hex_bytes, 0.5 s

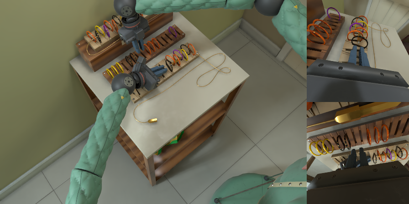R -77 930 665, 16 96 -21, 78 0 63, 11. L 15 981 596, 70 43 57, 63 0 -78, 9. Camera 1017, -2 91 42, 100 2 0

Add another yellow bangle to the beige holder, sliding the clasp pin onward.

8CD37F818800800800E5A7FF7FF7FE800800800E9E
